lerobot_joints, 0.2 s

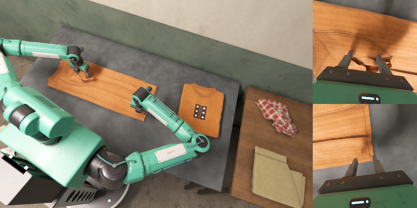R joints 74 41 -85 124 77 -92 69, 451 -135 63, 0 0 -100, 22 -98 0, 44. L joints 85 67 -101 119 -99 77 -115, 478 338 34, 0 0 -100, 22 -98 0, 71. Torso joints 586. Base. Camera 52 -379 1175, 40 15 -90, 52 -85 8
{"right_j1.pos": 74.2, "right_j2.pos": 41.1, "right_j3.pos": -84.6, "right_j4.pos": 123.5, "right_j5.pos": 76.9, "right_j6.pos": -92.4, "right_j7.pos": 69.1, "right_grip.pos": 40, "left_j1.pos": 85.5, "left_j2.pos": 67.5, "left_j3.pos": -101.4, "left_j4.pos": 118.9, "left_j5.pos": -99.3, "left_j6.pos": 77.0, "left_j7.pos": -114.7, "left_grip.pos": 64, "t1.pos": 586.2, "forward.pos": 0.0, "left.pos": 0.0, "turn_left.pos": 0.0}

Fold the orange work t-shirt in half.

{"right_j1.pos": 74.2, "right_j2.pos": 41.1, "right_j3.pos": -84.6, "right_j4.pos": 123.5, "right_j5.pos": 76.9, "right_j6.pos": -92.5, "right_j7.pos": 69.1, "right_grip.pos": 40, "left_j1.pos": 85.2, "left_j2.pos": 68.4, "left_j3.pos": -101.5, "left_j4.pos": 121.2, "left_j5.pos": -100.0, "left_j6.pos": 77.2, "left_j7.pos": -113.3, "left_grip.pos": 64, "t1.pos": 586.2, "forward.pos": 0.2, "left.pos": 0.1, "turn_left.pos": 0.0}
